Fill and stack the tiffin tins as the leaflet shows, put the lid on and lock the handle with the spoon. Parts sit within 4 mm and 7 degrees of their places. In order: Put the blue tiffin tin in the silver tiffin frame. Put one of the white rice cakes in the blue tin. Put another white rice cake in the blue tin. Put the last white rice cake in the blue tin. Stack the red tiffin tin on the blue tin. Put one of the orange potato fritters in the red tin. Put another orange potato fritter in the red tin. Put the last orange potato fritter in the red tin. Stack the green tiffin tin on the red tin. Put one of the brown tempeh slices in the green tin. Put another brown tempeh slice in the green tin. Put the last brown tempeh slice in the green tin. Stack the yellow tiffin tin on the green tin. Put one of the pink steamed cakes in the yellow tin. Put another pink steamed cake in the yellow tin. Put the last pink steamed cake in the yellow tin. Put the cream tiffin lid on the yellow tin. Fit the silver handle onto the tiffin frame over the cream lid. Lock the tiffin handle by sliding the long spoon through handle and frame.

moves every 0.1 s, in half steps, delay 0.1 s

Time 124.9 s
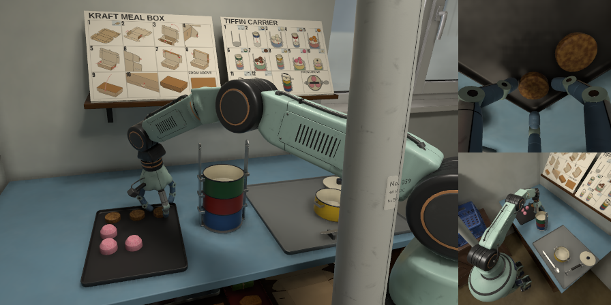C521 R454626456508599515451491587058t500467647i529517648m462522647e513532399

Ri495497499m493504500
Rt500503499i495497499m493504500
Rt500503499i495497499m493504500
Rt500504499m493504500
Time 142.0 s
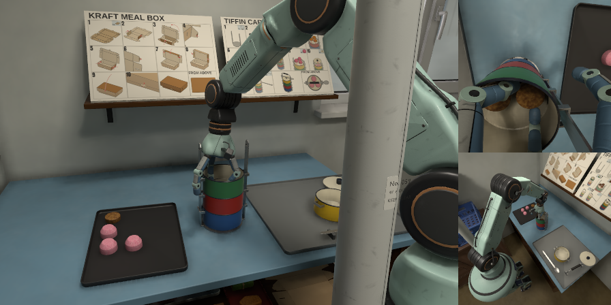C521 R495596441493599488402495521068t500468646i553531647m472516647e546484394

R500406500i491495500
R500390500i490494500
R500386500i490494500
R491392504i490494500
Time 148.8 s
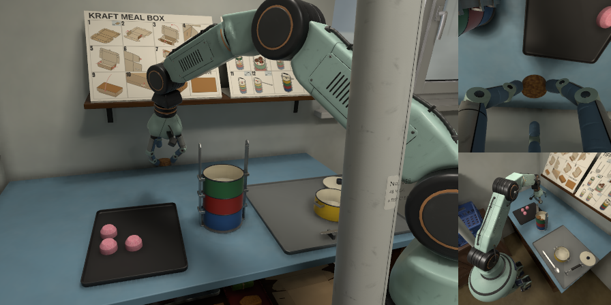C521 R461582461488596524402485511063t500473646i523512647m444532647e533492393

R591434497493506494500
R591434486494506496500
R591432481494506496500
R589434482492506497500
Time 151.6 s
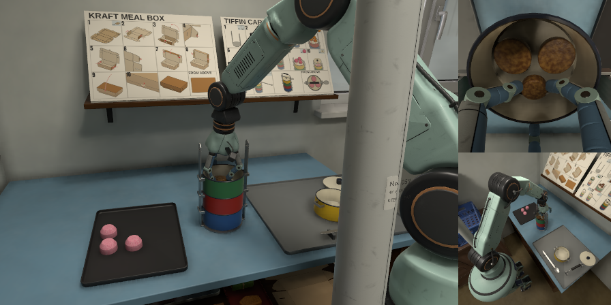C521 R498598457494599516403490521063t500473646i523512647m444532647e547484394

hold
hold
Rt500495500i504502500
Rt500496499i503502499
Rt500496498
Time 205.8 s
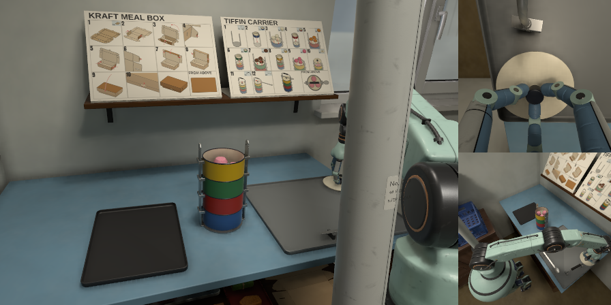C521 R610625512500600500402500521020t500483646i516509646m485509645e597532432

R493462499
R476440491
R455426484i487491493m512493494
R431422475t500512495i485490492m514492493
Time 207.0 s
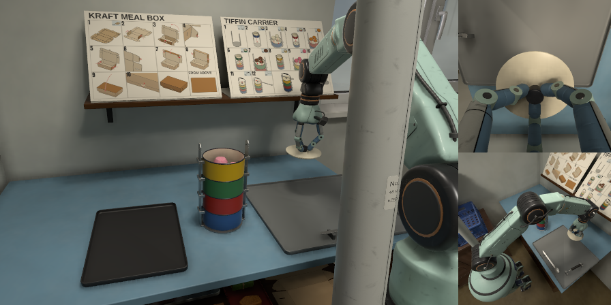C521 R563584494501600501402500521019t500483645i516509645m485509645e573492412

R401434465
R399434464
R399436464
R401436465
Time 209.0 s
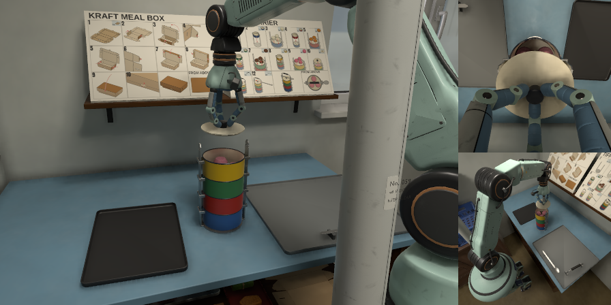C521 R500557451500600499402500521019t500483645i516509645m485509645e553475386

R505542482495500498500
R502548490497500499500
R501548497i482488489m516490491
R500540500
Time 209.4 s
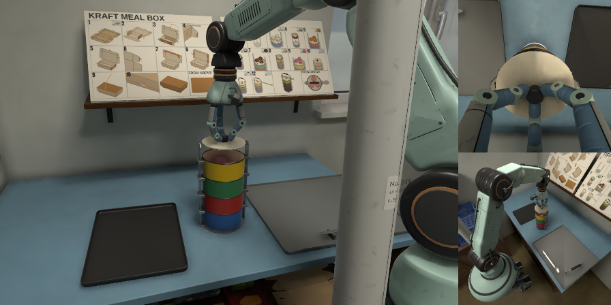C521 R501567448500600497402501521019t500483645i516509645m485509645e553476387

R500530500
R500516500
R500504500
hold
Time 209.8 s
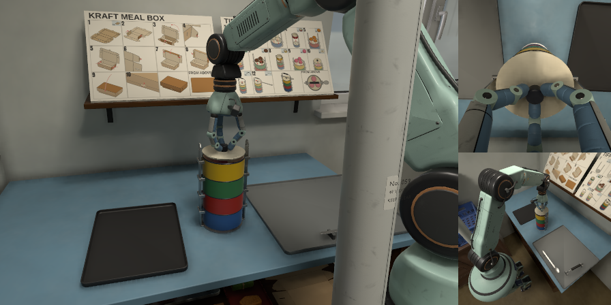C521 R501571448500600497402501521019t500483645i516509645m485509645e552477388

hold
R500502500
R500506500502500499500
R502510499
R502510499
R501512502
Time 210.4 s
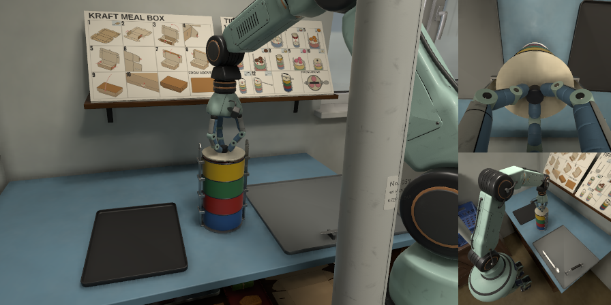C521 R501573448501600498402501521019t500483645i516509645m485509645e552477388

R501512502
R500508500
hold
hold
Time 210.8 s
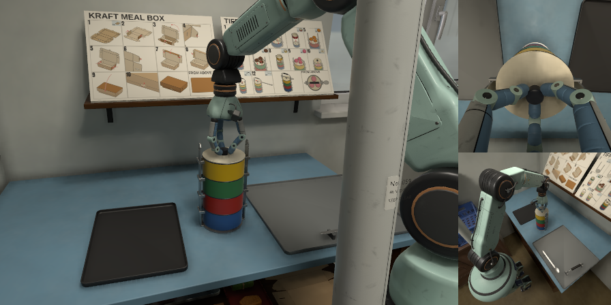C521 R501574449501600498402501521019t500483645i516508645m485509645e551477388

R500500500
hold
hold
hold
R500500500
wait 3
Rt500510495i487491493m511493494
Rt500503499i496497499m503498499
Rt500499500i501501500m499501500
Rt500497500i503502500m497502500
Rt500495500i504503500m495503500
Rt500493500i506503500m494503500
Rm495503501
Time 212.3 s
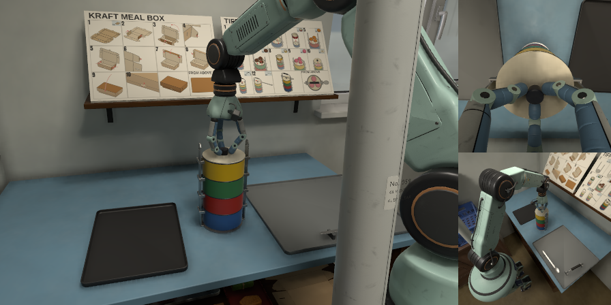C521 R501574449501600498402501521028t500478646i519511646m481511646e551477388

hold
R500498500t500499501
R500486500
R500468500
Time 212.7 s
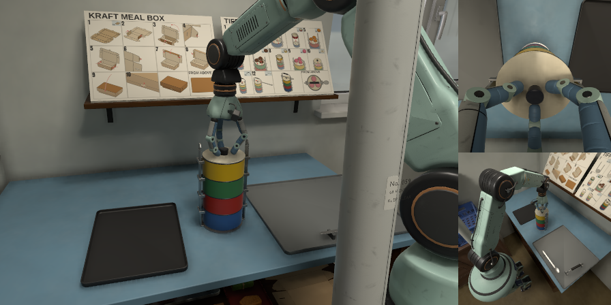C521 R501573449501600498402501521037t500474646i523513646m478513646e552477388

R500444500
R500428500i500501501
R500438500
R500458500
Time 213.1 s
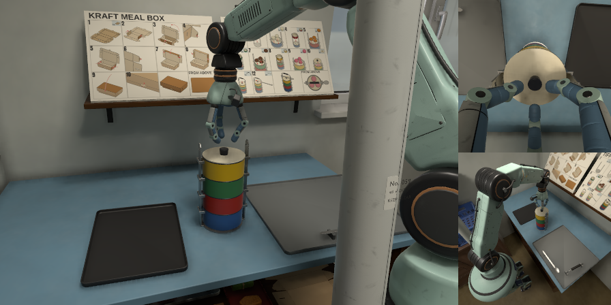C521 R501561449500600498402501521037t500474647i523513647m478513646e554474385

R500480500
hold
hold
R517500503500506500500t500494500i504502500m495503500
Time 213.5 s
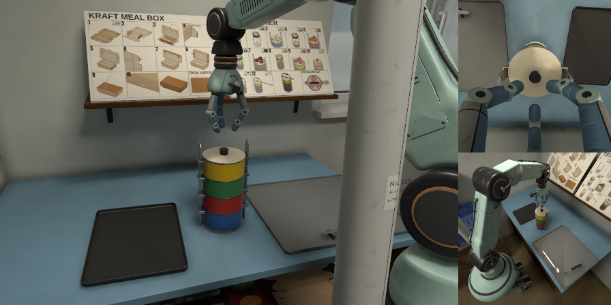C521 R501557448501600498402501521037t500474647i523514647m478513646e554474385

R538500506500514500500
R566500513500526500500
R590502517500536500500
R602506520502540499500
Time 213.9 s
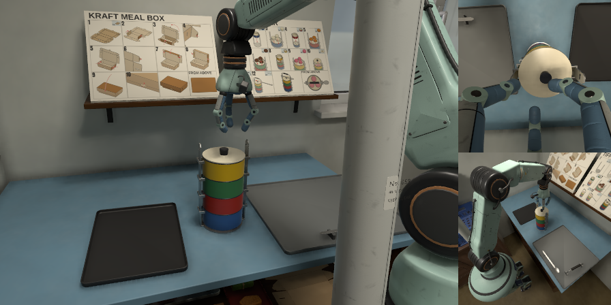C521 R511557451500600498406501535047t500468647i527515647m473516646e560471383

R610514521502542499500
R606526519499542498500
R602536520501544497500
R602542520501544497500
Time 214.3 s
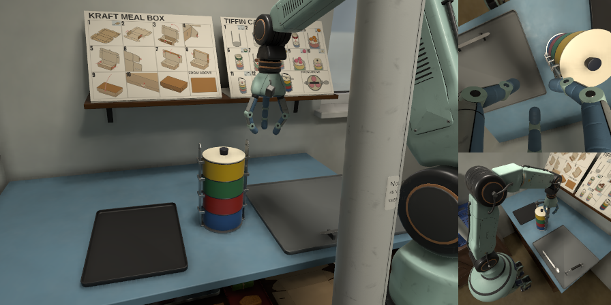C521 R534561455500600498422501562048t500468647i527516647m473516647e568469382

R604544519501544497500
R603546518501544497500
R602546518501542497500
R602546520502544499500
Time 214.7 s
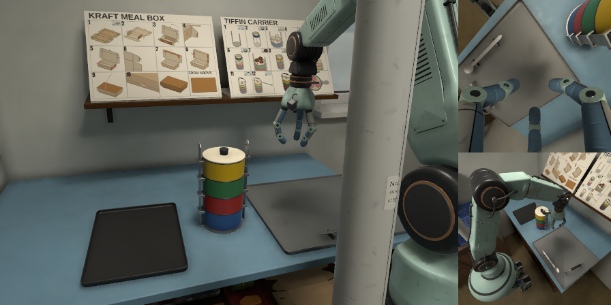C521 R557571460500600499447501585048t500468647i527516647m473516647e574470386

R602544520502544499500
R604544519501544497500
R604544519501542497500
R600544519502542499500
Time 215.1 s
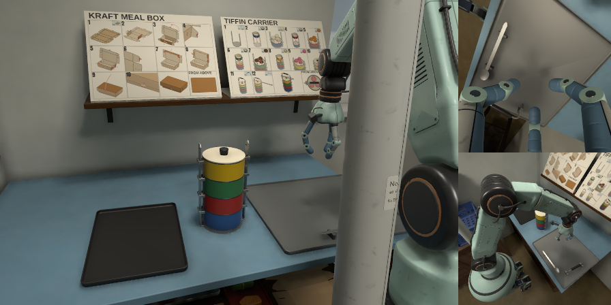C521 R579581465500600499477501597048t500468647i527516647m473516647e581473393

R602546520502544499500
R602544518501544497500
R602544518501542497500
R595542519502540499500
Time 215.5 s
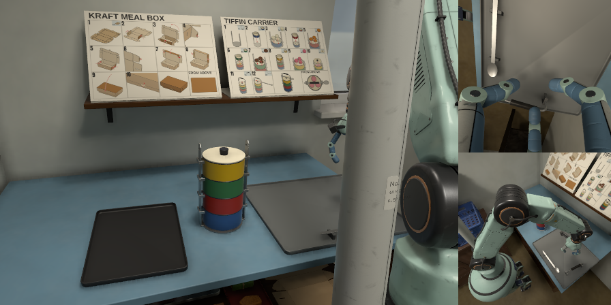C521 R602591470500600499510501600048t500468647i527516647m473516647e590480401

R590540517502538499500
R568530512501528497500
R545520507499518498500
R520510504500510500500
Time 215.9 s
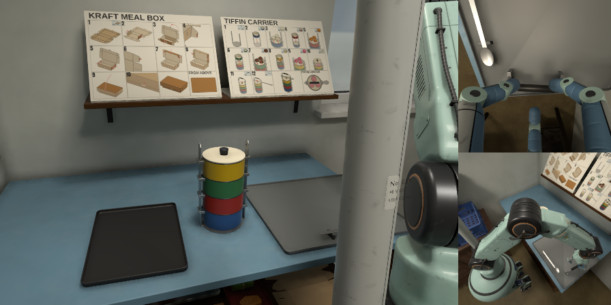C521 R619598473500600499534501594048t500468647i527516647m473516647e598486407

R505504502
hold
hold
R499512503
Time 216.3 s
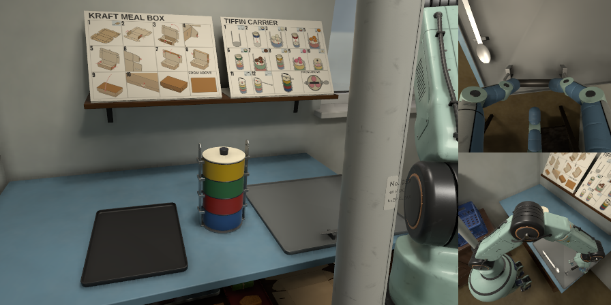C521 R620599474500600500537501593048t500468647i527516647m473516647e598486407

R500526504502498499500
R502540504
R502546504
R501544502
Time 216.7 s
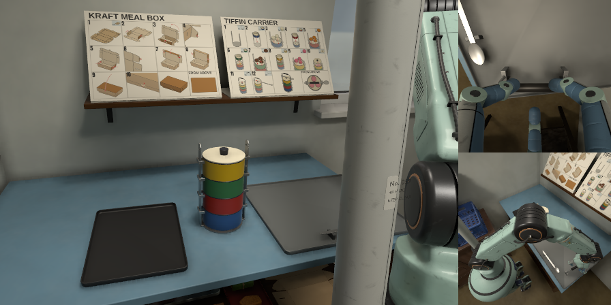C521 R621607474500600500536500593048t500468647i527516647m473516647e599490410

R500534500
R500518500
hold
hold
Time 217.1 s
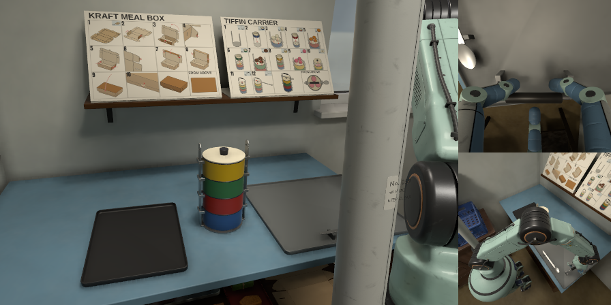C521 R621612475500600500536500593048t500468647i527516647m473516647e600492412

hold
Rt500507500i492496500m505497502
hold
Rm505497502
Rm506497501
Rt500501500m506496501
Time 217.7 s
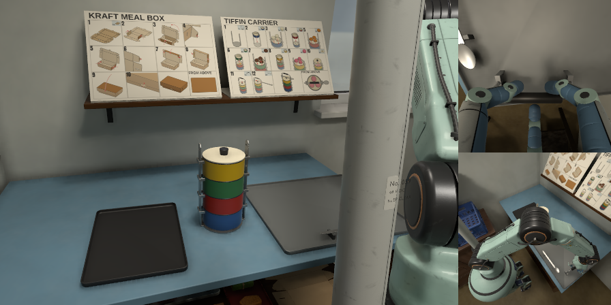C521 R621612475500600500536500593035t500475647i520512647m477513649e600492412

Rm507496500
Rm508495499
Rm509494498
Rm509494497
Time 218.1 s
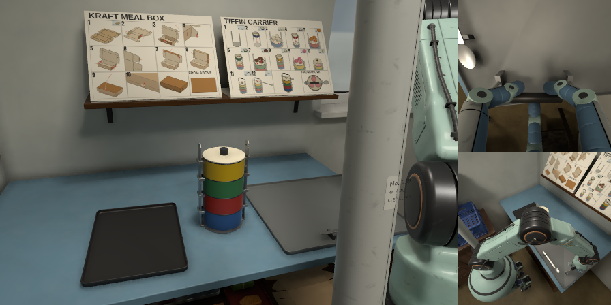C521 R621612475500600500536500593028t500475647i520512647m484509649e600492412

Ri500500499m511494496
Rt500501499i499500498m511494495
Ri498501498
R500496500t500502499i495502498
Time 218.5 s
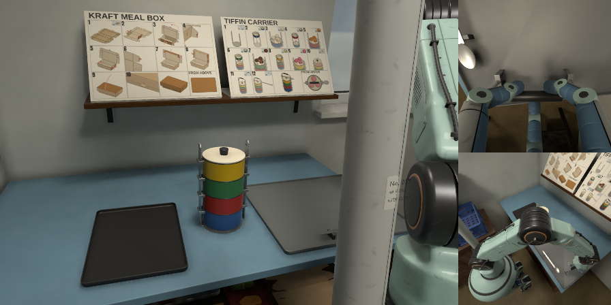C521 R621612475500600500536500593027t500475647i522510646m488507649e600492412

R497482499t500503498i493504498
R493464499500496500500t500504499i491505499
R477442498500490500500
R454426497500482500500
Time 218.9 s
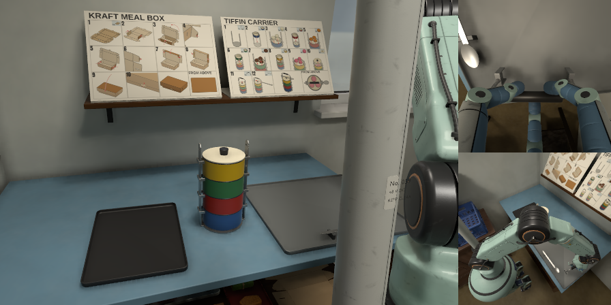C521 R620606474500600500534500594026t500476646i520512646m487508649e598488409

R429428494500472500500
R408434493500462500500
R396436491498458501500
R394436490498458501500
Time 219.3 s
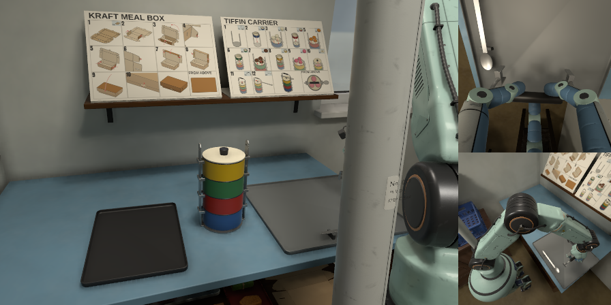C521 R603591473500600501511499599026t500476646i519513646m486508649e588479400

R394438490498458501500
R396440491500458500500
R397440493500458500500
R395438492498458501500
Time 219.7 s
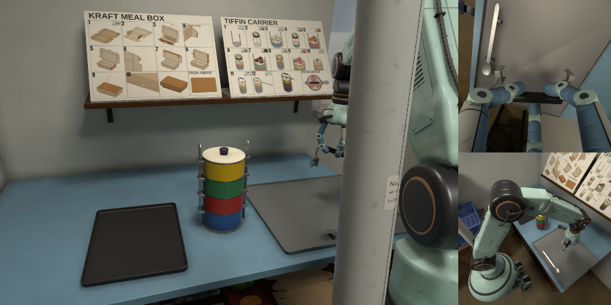C521 R580578470501600501479499598026t500476646i518513646m486508649e579473393

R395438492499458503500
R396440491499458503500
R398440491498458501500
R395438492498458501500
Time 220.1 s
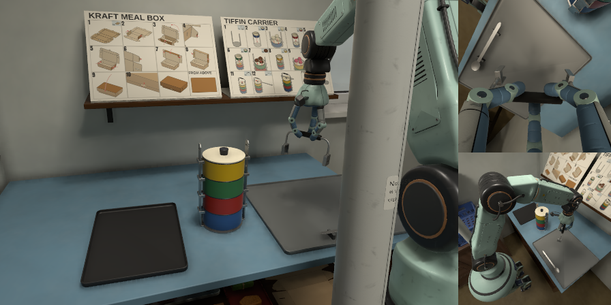C521 R557564468500600500450500586026t500476646i518513646m486508649e573471388

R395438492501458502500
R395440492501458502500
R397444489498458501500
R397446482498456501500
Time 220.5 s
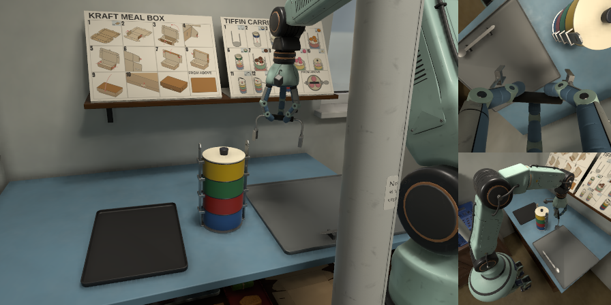C521 R534551465500600501425500566026t500476646i518513646m486508649e566472387

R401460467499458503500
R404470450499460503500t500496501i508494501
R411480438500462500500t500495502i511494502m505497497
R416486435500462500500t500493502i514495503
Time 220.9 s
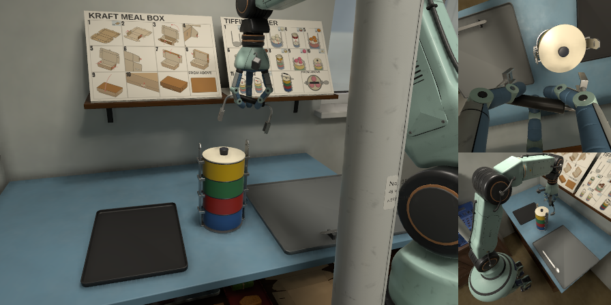C521 R513543457500600500408500540020t500476646i518512646m493504646e559471383

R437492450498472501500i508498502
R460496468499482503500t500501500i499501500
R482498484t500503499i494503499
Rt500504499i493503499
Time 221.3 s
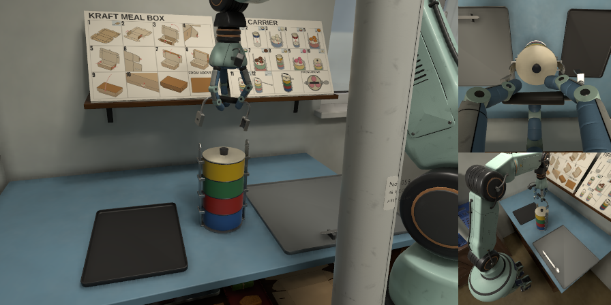C521 R501541447500600500402500521025t500472648i526509648m496502644e557471380

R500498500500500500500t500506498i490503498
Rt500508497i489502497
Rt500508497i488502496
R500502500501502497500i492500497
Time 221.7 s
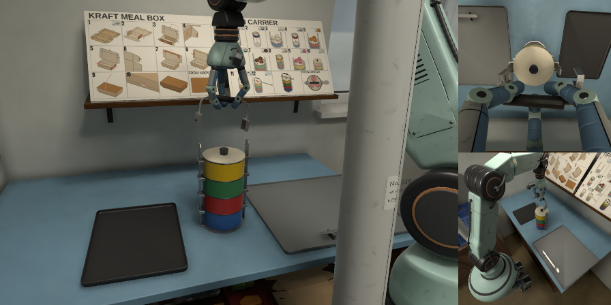C521 R501541447500600501402500521017t500478646i516513646m495503645e557471380

R497508504502506490500t500501500i498498499
R496518506504508480500t500497502i507495502
R495526509508512474500
R495528509507512477500t500495501i506500502
